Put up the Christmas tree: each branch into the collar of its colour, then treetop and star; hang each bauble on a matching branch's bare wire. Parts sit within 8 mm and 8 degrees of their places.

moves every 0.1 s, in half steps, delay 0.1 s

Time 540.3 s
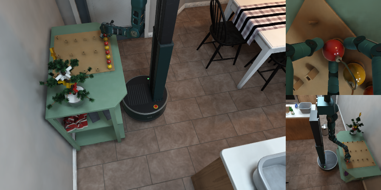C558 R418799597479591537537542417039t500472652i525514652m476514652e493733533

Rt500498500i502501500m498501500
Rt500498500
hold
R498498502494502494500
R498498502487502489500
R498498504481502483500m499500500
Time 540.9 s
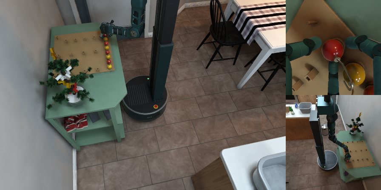C558 R418799597480591535537540416045t500469652i527515652m474515652e492733534

R496500504477504477500
R494498504472504474500
R494498502470504474500
R494498504470504474500
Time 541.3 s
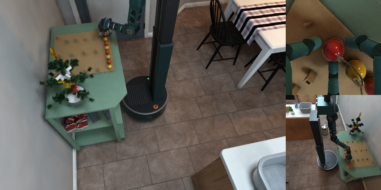C558 R418799597496598519539520410045t500469652i527515652m473515652e484732539

R496500506472504474500
R496500506472502474500
R496500504472502474500
R494500504474504476500
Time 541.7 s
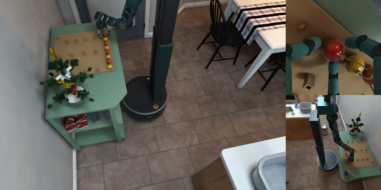C558 R418799597516599498538492408045t500469652i527515652m473515652e470728548

R496502504477504477500
R498500502483504483500
R498500502489502491500
hold
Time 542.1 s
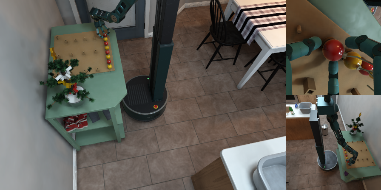C558 R417799598531593480533470410045t500469652i527515652m473515652e457719558

hold
R502498500500500500500
Rt500504500i496498500m503498500
R500500500
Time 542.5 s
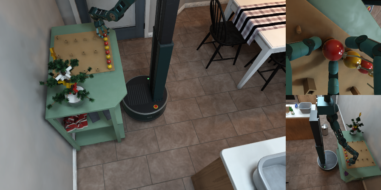C558 R417799598533592478532467411045t500469652i527515652m473515652e455718560

Rt500504500m503498500
Rt500504500i496498500m503498500
Rt500504500i496498500m503498500
Rt500499500i499499500m504498500
Rt500502499i497499499m502499499
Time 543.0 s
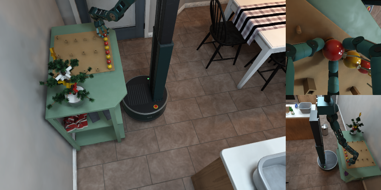C558 R417799598533592478532468411035t500474653i522513653m477513652e455718560

Rt500506498i493496497m506496497
Rt500507498m507496497
Ri493496497
R500496500
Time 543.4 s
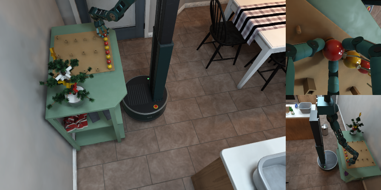C558 R417799598533592478532468411034t500475652i522513652m478513652e455718560

R500488500
R500482500
R500476500
R500470500
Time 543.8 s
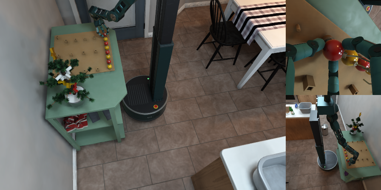C558 R417796598533592478532468411034t500475652i522512652m478513652e456719559

R500464500
R500464500
R500468500
R500476500
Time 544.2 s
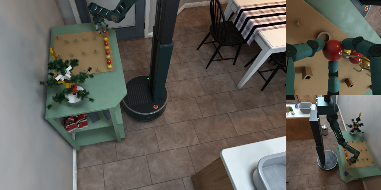C558 R417789598533592478532468411034t500475652i522512652m478513652e458720558

hold
hold
hold
R485488487500496500500
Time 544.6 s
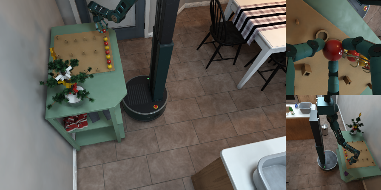C558 R417786598533592478532468411034t500475652i522512652m478513652e458720558

R470476470500494502500
R457466451498492502500
R452464433496494502500
R459474414494500502500
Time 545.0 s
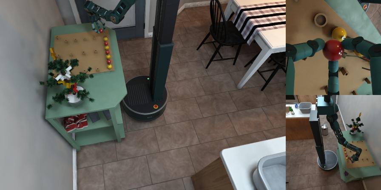C558 R410781590533592479537467413034t500475652i522512652m478513652e456720555

R476488401490508503500
R494500396488516501500
R504508396486520499500t500507498i491495497m508495497
R510514397486522499500t500508497i490494496m509494496
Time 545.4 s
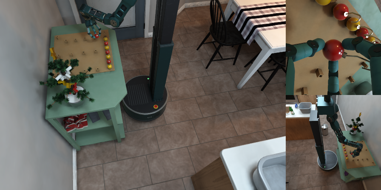C558 R406779568529591471530462413034t500475652i522512652m478513652e456722548

R514516397486522497500m510494496
R516514397486522495500
R518512399486520495500
R520512399488520495500
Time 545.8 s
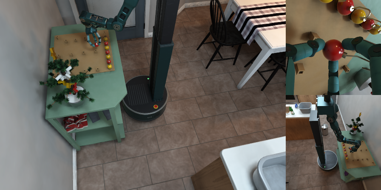C558 R409782545525587457515453413033t500475652i521512652m478513652e460725541

R520510397488520495500
R520510397486518497500
R520508399486516497500
R520508399488516497500
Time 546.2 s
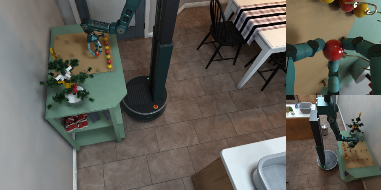C558 R413784522521581446501445417033t500475652i521512652m478513652e466728535

R520508399488518499500
R522506398484518501500
R520504397482518503500
R518502397482520505500
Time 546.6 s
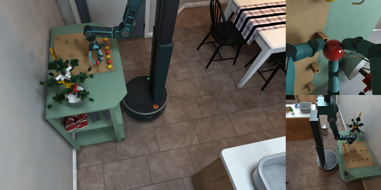C558 R417785499514576436491437423033t500475652i521512652m478513652e472730530

R514500397480524507500
R506496397475532510500
R500492398469538512500
R492486408465544512500
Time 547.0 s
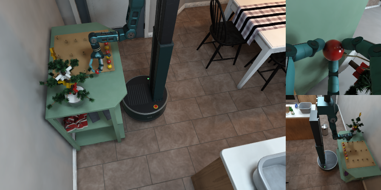C558 R419785476495564424480424438033t500475652i521512652m478513652e480731528

R483482421463550512500
R478478441464552504500
R478476461466548498500
R481482477474538496500
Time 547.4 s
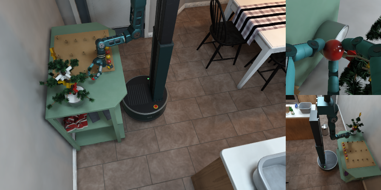C558 R415780460463543418467411469033t500475652i521512652m478513652e489733529

R487488489482524495500
R494494496490512497500
R498498500
hold
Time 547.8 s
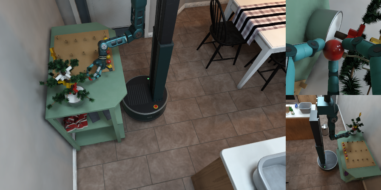C558 R412778458451535420460409485033t500475652i521512652m478513652e492733531

hold
R494500502502502498500
R488500507504504494500
R486500507504506492500
R486500507504506492500
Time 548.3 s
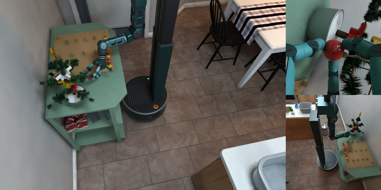C558 R411778458451537421458410485033t500475652i521512652m478513652e491733530

R487500509504504494500
R485502511504504494500
R485510509
R486516507
